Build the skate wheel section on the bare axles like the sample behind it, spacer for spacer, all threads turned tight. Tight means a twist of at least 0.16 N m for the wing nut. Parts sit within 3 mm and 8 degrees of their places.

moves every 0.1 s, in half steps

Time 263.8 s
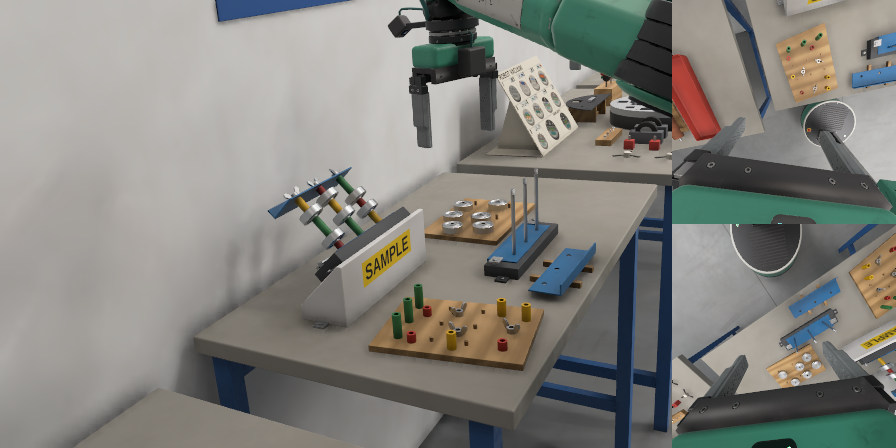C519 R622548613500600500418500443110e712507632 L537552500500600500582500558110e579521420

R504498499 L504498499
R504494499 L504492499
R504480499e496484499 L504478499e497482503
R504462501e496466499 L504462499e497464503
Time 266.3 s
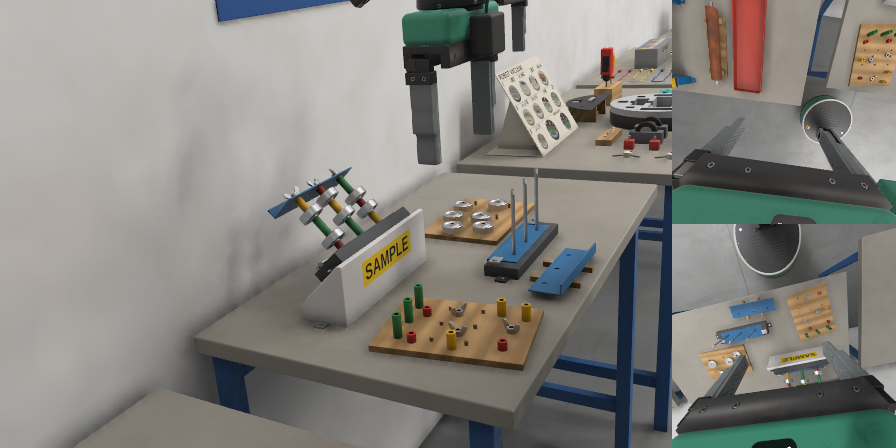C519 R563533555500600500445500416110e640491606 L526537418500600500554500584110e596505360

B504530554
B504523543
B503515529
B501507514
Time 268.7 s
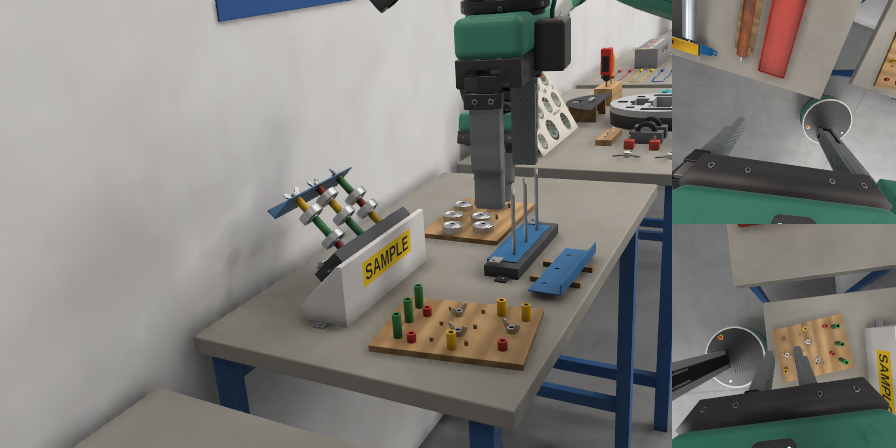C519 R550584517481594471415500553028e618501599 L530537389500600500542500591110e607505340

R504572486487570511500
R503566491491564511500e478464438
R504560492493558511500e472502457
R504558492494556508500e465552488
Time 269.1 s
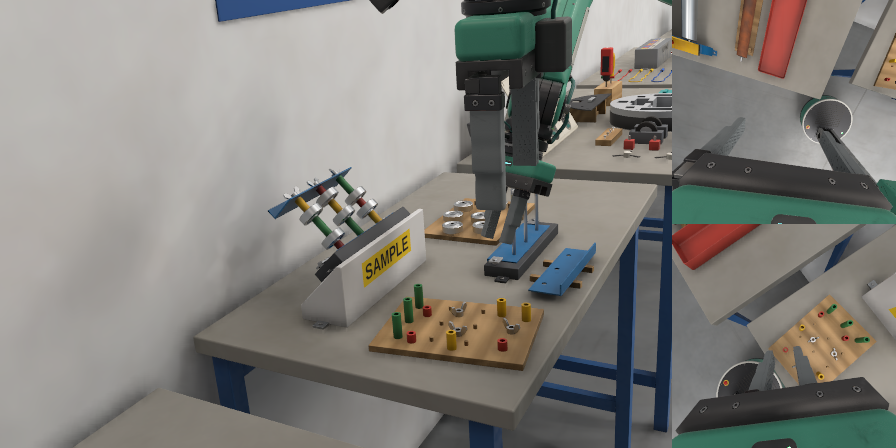C519 R551599515462590478449499586028e614494588 L530537389500600500542500591110e607505340

R504572492495566506500e452610509
R502590493499584504500e439630488
R502600493501596504500e434622450 L503498501
R503596491501598502500e439606427
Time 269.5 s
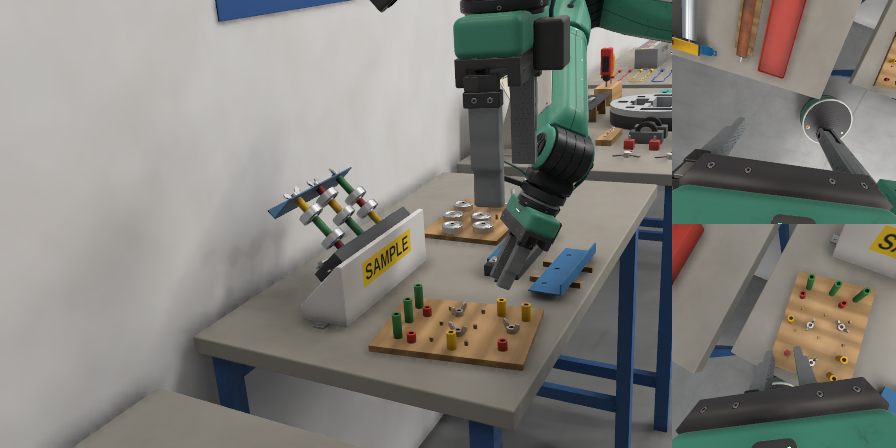C519 R551617514454589501503500600028e603517585 L530537389500600500542500591110e607505340

R505578494501586502500e455584430
R506552498501568502500e471562446
R505526503501542502500e485532465
R506508505500518500500e493516485
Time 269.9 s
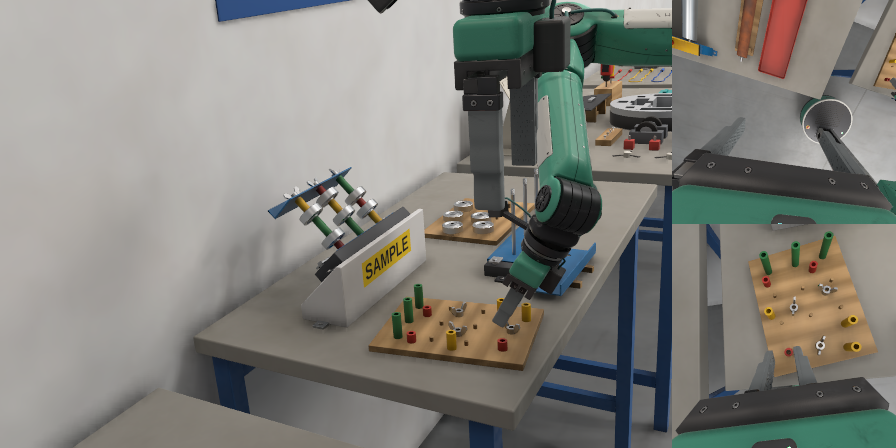C519 R551630512459588524551500586028e596531574 L530537389500600500542500591110e607505340

Re499504496
R501496502
hold
hold
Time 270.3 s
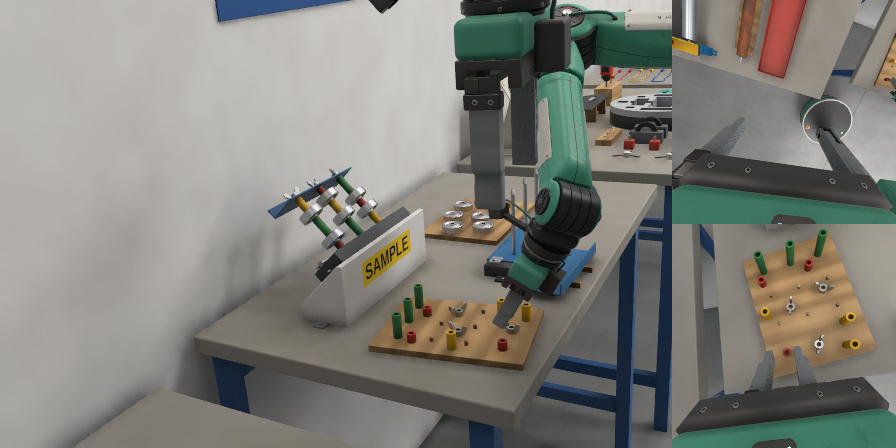C519 R552630513460588525552500585028e596531573 L530537389500600500542500591110e607505340

hold
hold
R505496503
hold
hold
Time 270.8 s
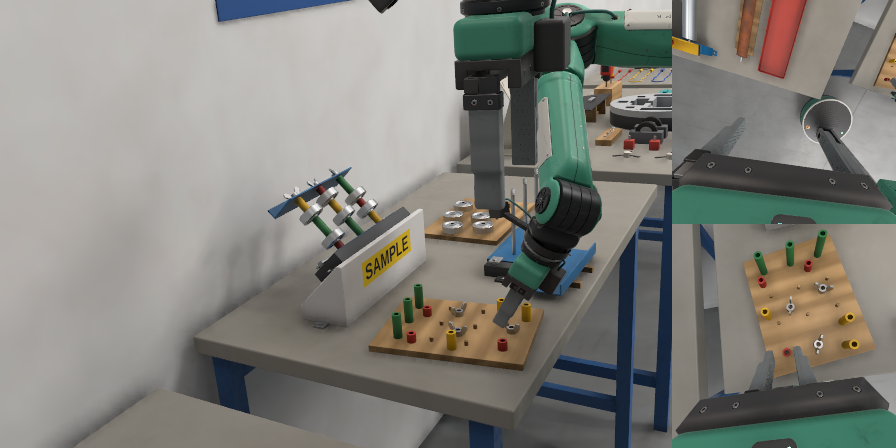C519 R552630513460588524552500585028e596531574 L530537389500600500542500591110e607505340

R503500501
R499508504
R498520507
R496538508
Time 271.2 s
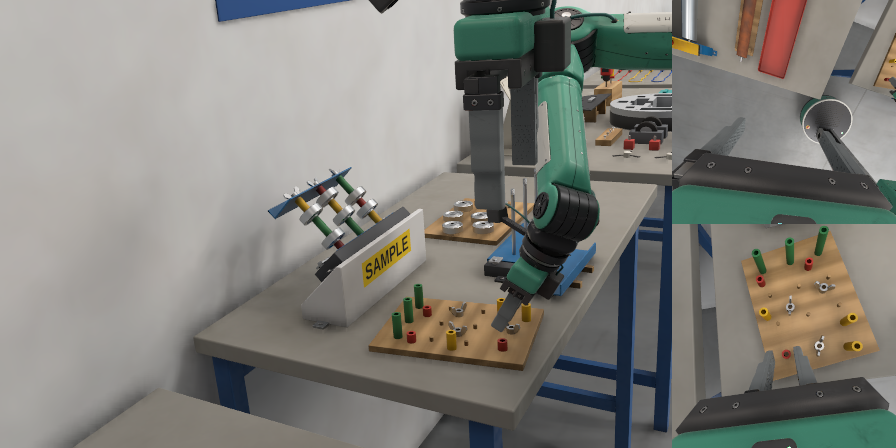C519 R551633514460588524552500585028e596532574 L530537389500600500542500591110e607505340

R498550507
R499544504
R501530502
R504514501
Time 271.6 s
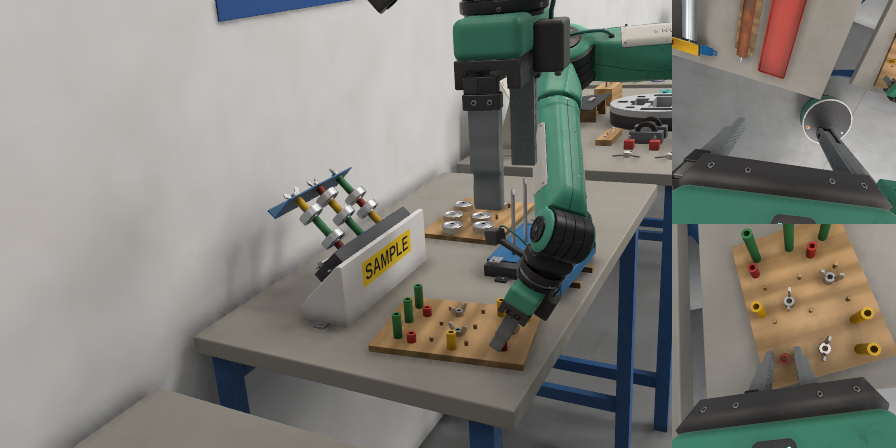C519 R550641514460588525552500585028e596539573 L530537389500600500542500591110e607505340

hold
R502498499
hold
R502498499500500500472
R503498501
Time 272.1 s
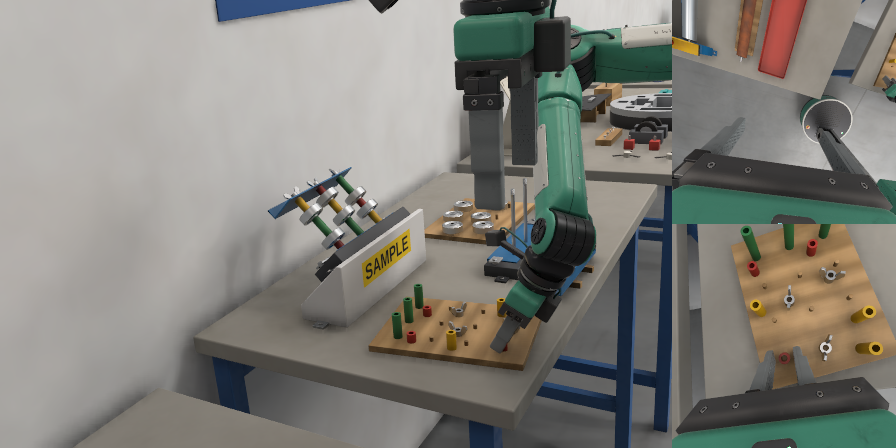C519 R550642514460588525552500585027e596540573 L530537389500600500542500591110e607505340

hold
L504498501
R503494501
R503480501e499486498
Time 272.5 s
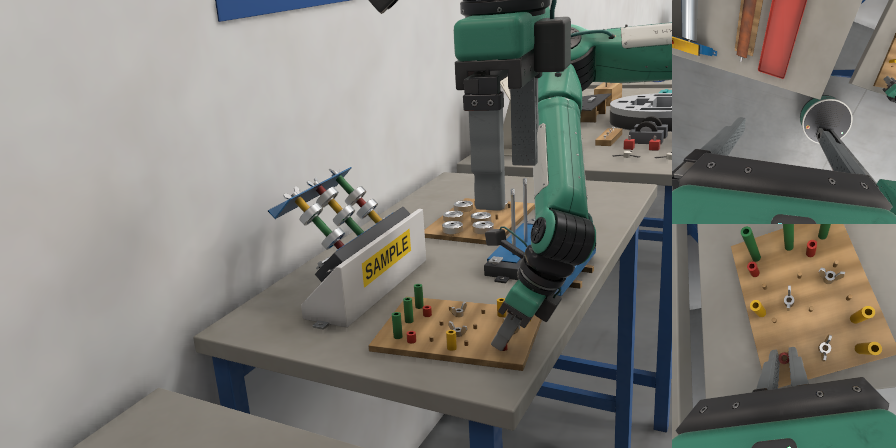C519 R550641514460588525552500585015e596540573 L530537389500600500542500591110e607505340

R503460501e501472504
R505434509e507454515
R510416520e515436529
R519414548e527434552
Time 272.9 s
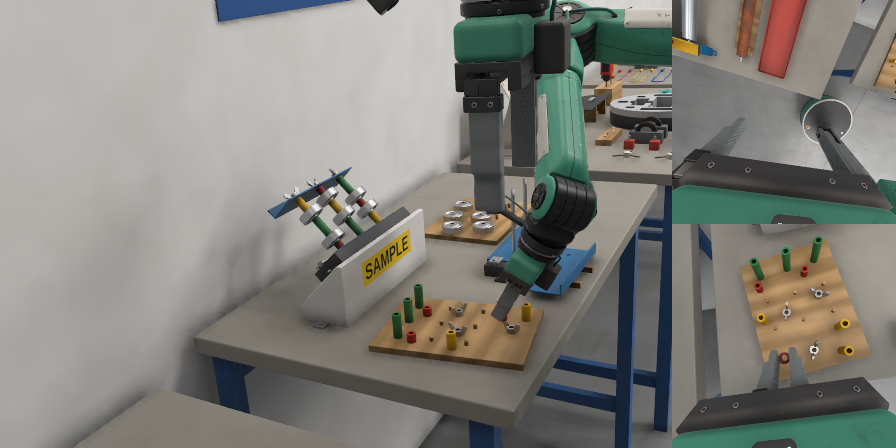C519 R551630516460588524552500585015e597530576 L530537389500600500542500591110e607506340

R530424576e540438573
R537440597e552444586
R541452609e562454590
R541456611e571456591
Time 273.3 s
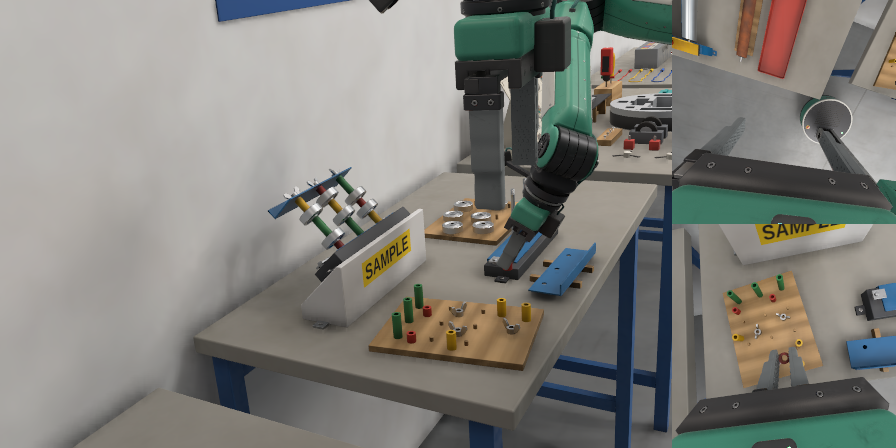C519 R559615538460588524552500586015e608517594 L530537389500600500542500591110e607505340

R541456611e581456590
R543456610e588462586
R543456610e595468581
R541456611e606478584
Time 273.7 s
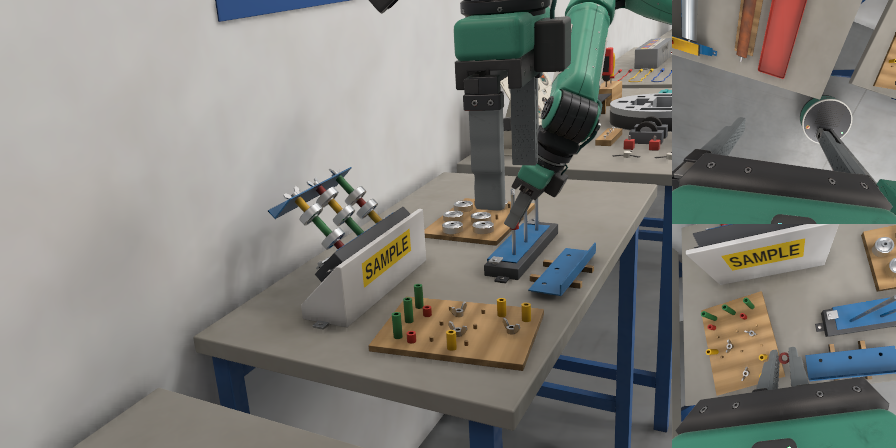C519 R566607558460588524552500586015e627509613 L530537389500600500542500591110e607506340

R542456613e617504587
R544462612e625520584
R542468613e629534577
R541476611
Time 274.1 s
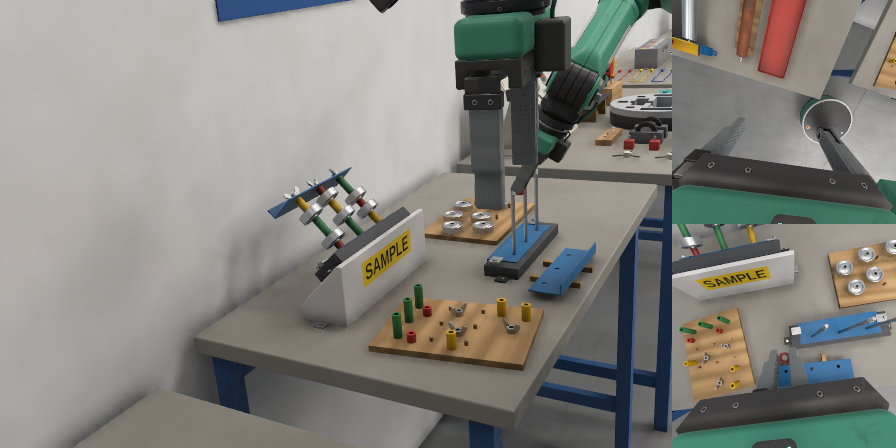C519 R575599582460588524552500586015e654512631 L530537389500600500542500591110e607506340

R539486605e616540548
R530492581e588538533
R521498552e553522517
R510500524
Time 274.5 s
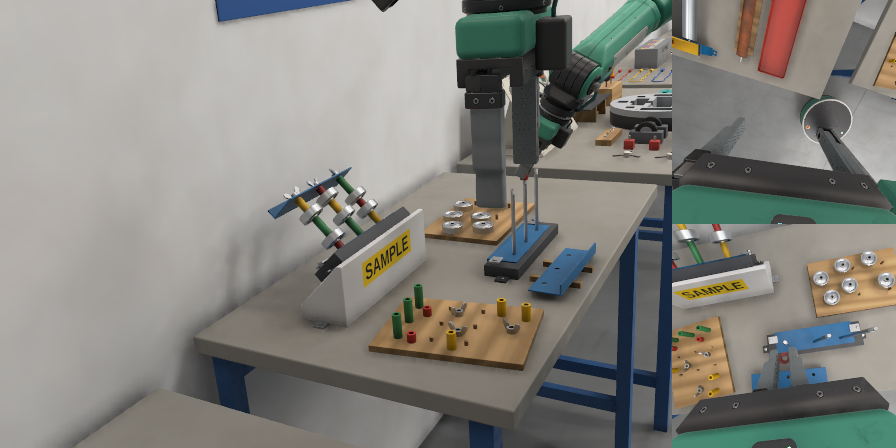C519 R581597600460588524552500585015e673519639 L530537389500600500542500591110e606506340

hold
hold
R502498499
R501498502
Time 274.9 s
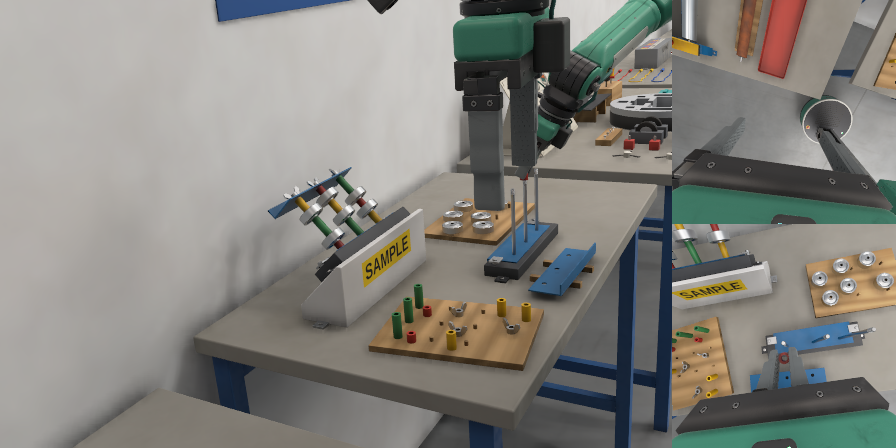C519 R581597601460588525552500585015e674519639 L530537389500600500542500591110e606506340

R492500507
R483504512
R479512513
R481520512
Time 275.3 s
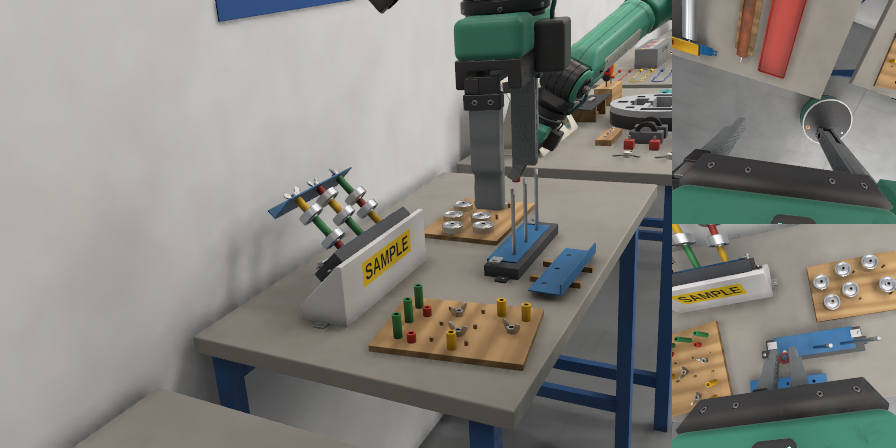C519 R578599603460588525552500585015e672519639 L530537389500600500542500591110e606506340

R490520507499500503500
R497516503
R503518501
R502524499
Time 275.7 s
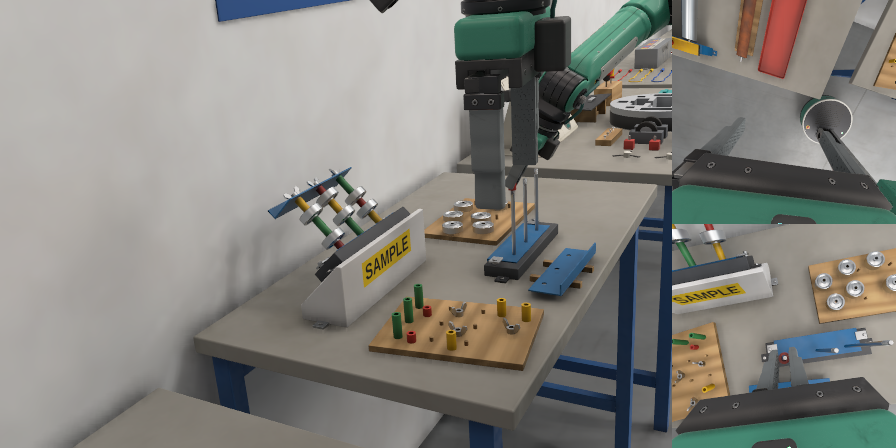C519 R576603604460588524552500585015e670522639 L530537389500600500542500591110e606506340

R502538499e485512500
R502554499e479518498
R502574499e472530496
R500592500e475558500
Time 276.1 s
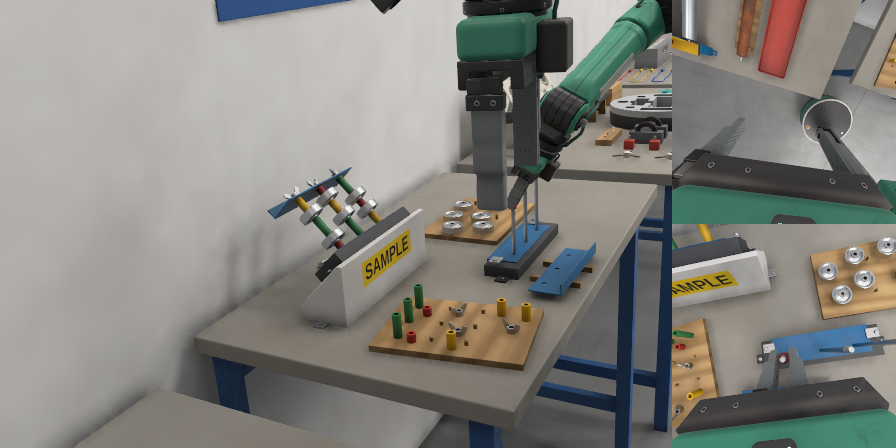C519 R576616604460588525552500585015e667526638 L530537389500600500542500591110e606506340

R500582500e486568502
R502578499e483560499
R504572499e480544498
R501564497e477532495
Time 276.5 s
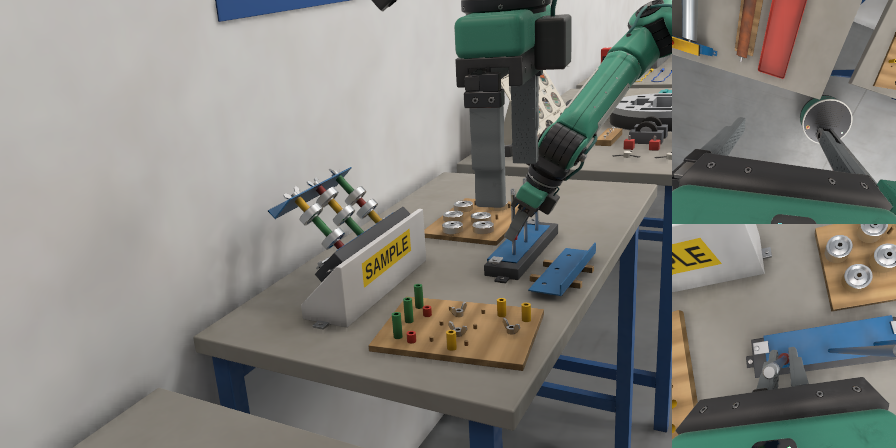C519 R576632604460588524552500585015e663538639 L530536389500600500542500591110e606506340

R501548497
R501532497
R501512497
hold
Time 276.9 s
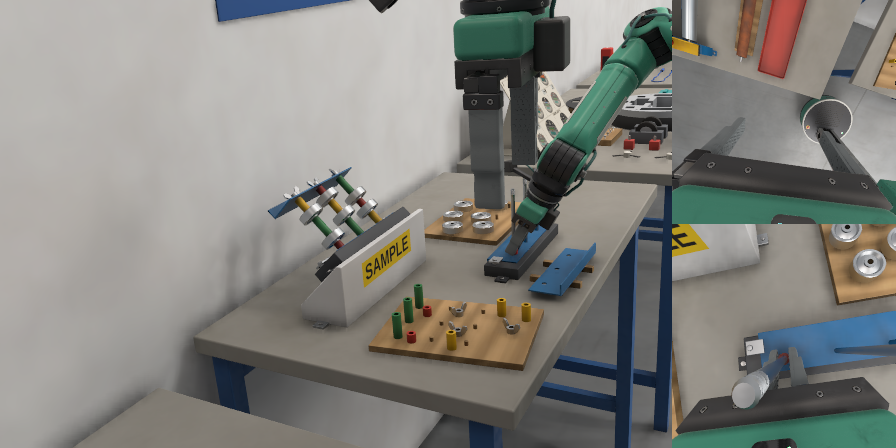C519 R576639604460588525552500585015e661542638 L530537389500600500542500591110e606506340

hold
R501498497498500501513
hold
R502498499
R503496501500500500500
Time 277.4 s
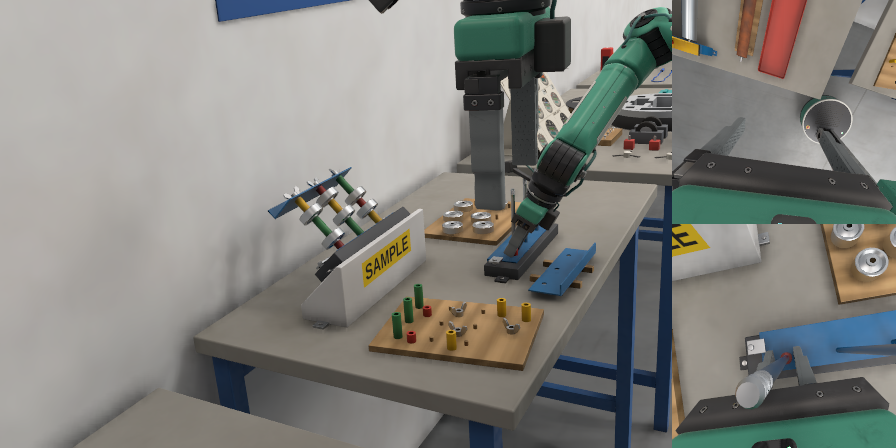C519 R576639603460588524552501585028e661542638 L530537389500600500542500591110e606506340

R506496500
R517488493
R530478482
R543462463
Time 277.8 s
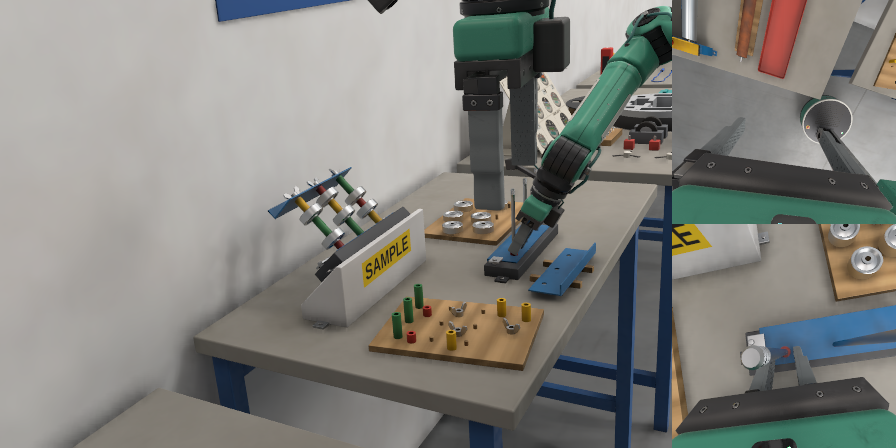C519 R578637602460588524552500585028e663541638 L530537389500600500542500591110e606506340

R543454449e508484504
R491464438e454484487
R430482432e397494465
R393494433e376502451
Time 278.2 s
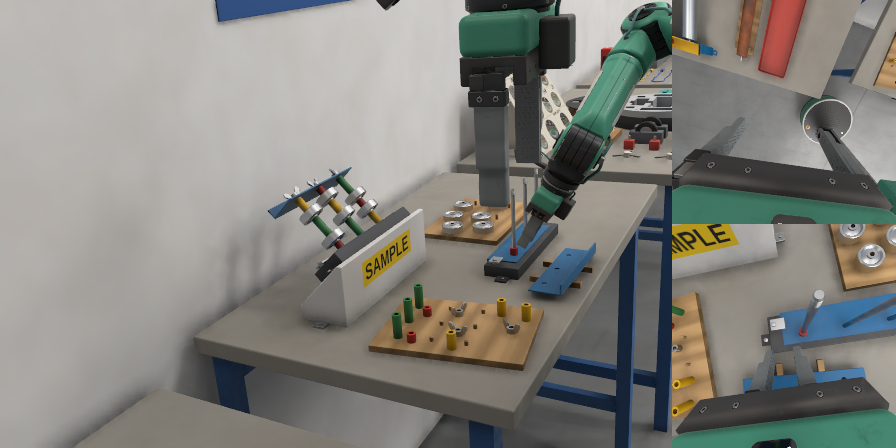C519 R577629589459588524552501585028e655539636 L531536389500600500542500591110e606506340

R386496437e380504444
R387496441e390506438
R389496441e397512432
R390496442500502500500e407514431
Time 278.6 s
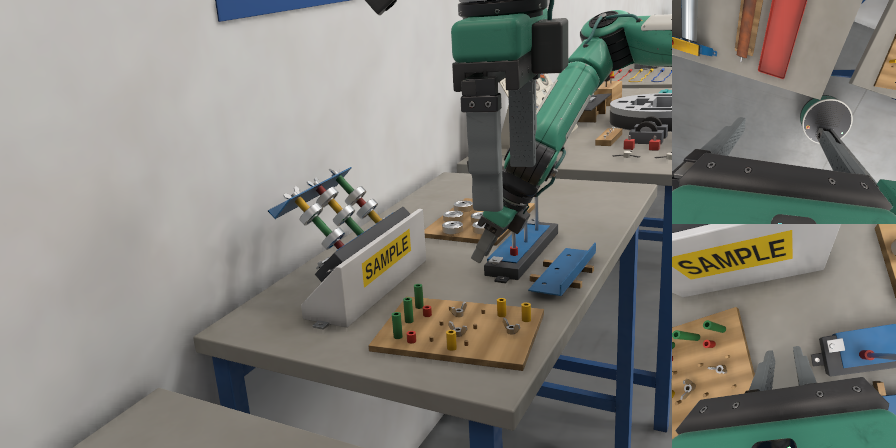C519 R552629576460588524552500585028e632540623 L530537389500600500542500591110e606506340

R388496443e408514422
R388498445e418516421
R398498448e427518420
R423496461
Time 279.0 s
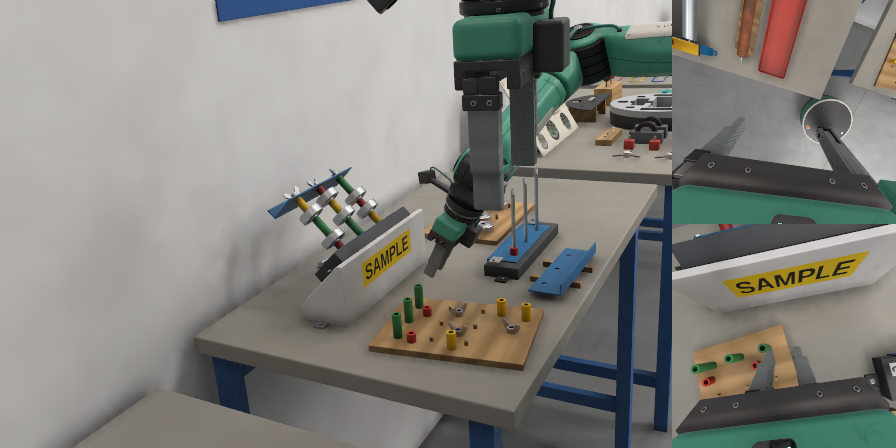C519 R528629564461589525553500585028e614543606 L530537389500600500542500591110e607506340

R452498475
R479496492
R496498499
hold
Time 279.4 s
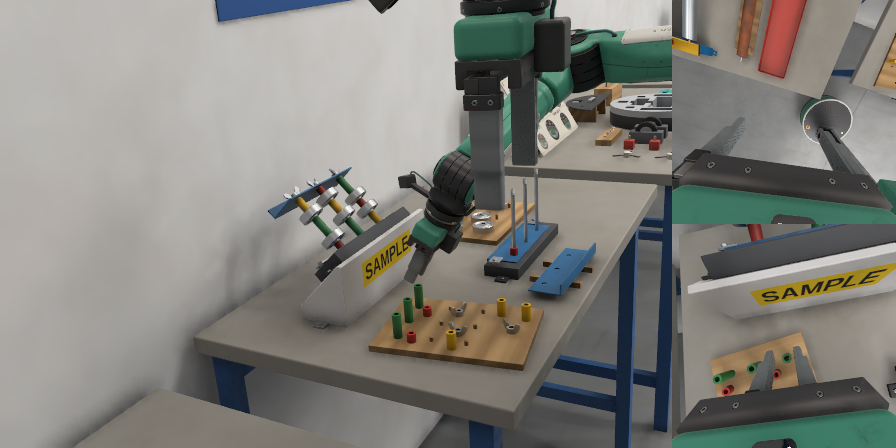C519 R521629560461589525553500585028e610544601 L530537389500600500542500591110e607506340

R503498501501500502500
hold
R504498501
R504500501
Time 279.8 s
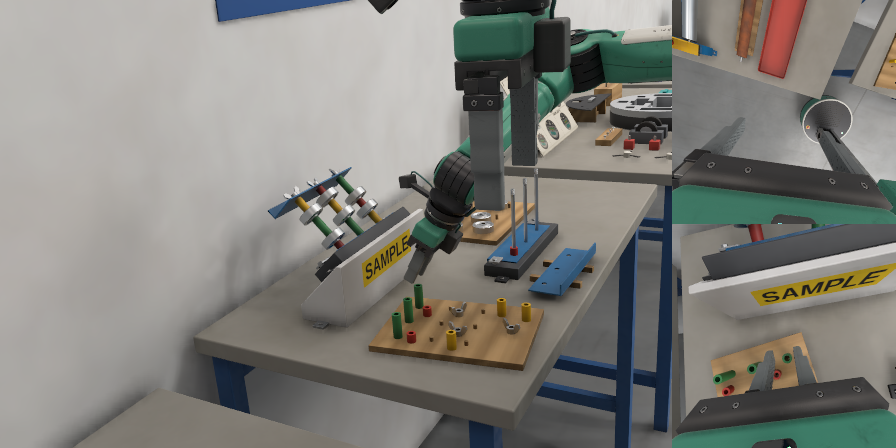C519 R521629560460588525553500585028e610544601 L530537389500600500542500591110e607506340

R505510503
R505524503
R504542501
R504552501
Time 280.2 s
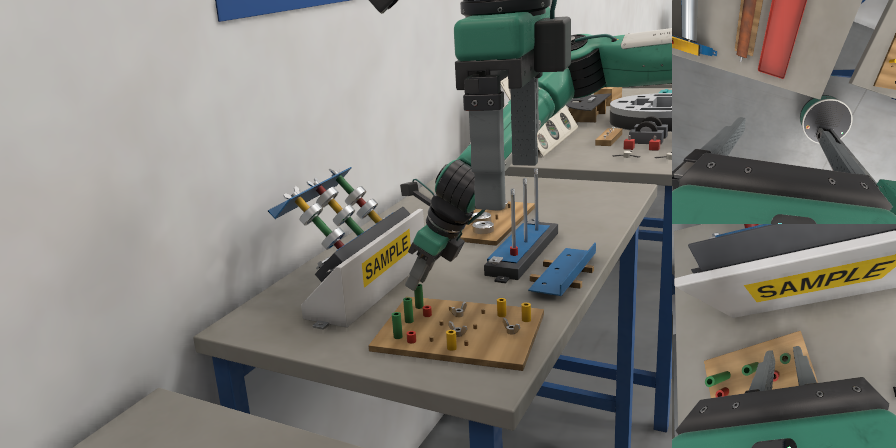C519 R522634561460588525553500585028e610548600 L530537389500600500542500591110e607506340

R504548499
R502530499
R504516499
hold
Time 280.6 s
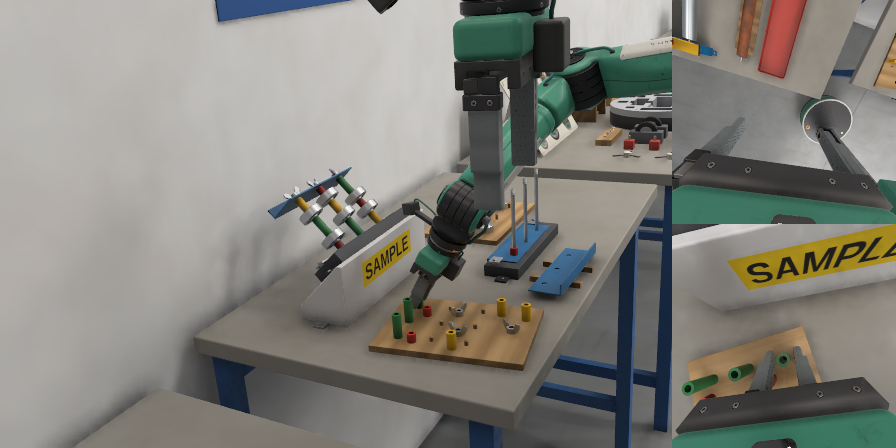C519 R522642560460588525553500585028e609553599 L530537389500600500542500591110e607506340

hold
hold
R503498501500500500472
hold
hold
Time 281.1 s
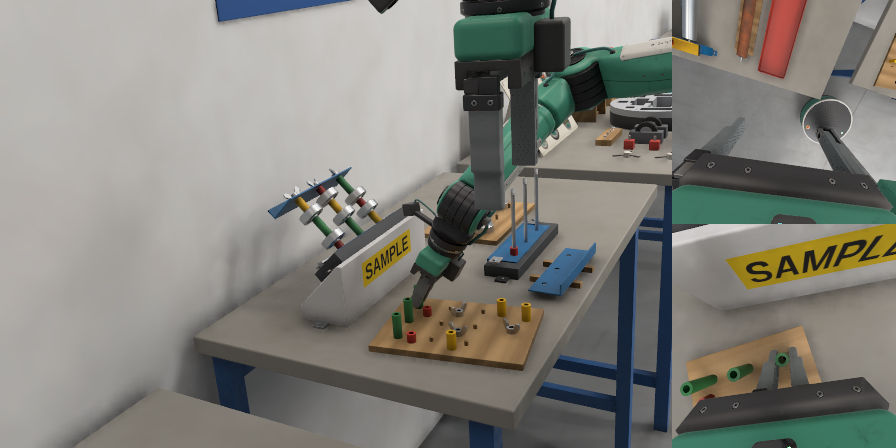C519 R522642560460588525553500585015e609553599 L530537389500600500542500591110e607506340

hold
R503488501
R503472501e501480504
R506446505e500464508
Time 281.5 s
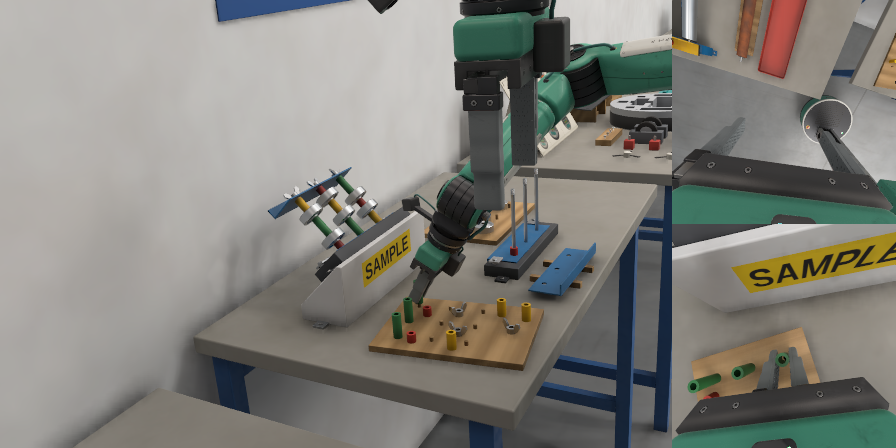C519 R522640560460588525553500585015e610551599 L530537389500600500542500591110e607506340

R511420507e508452518
R525410519e521444533
R547412538
R567424554
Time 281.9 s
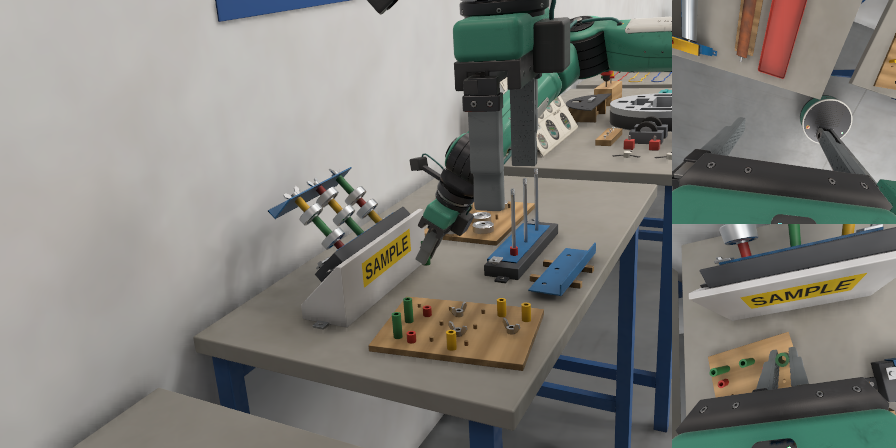C519 R529620566460588525553500585015e615539607 L530537389500600500542500591110e607506340

R580436567
R588442573
R590444572e591460570
R590446572e593460561
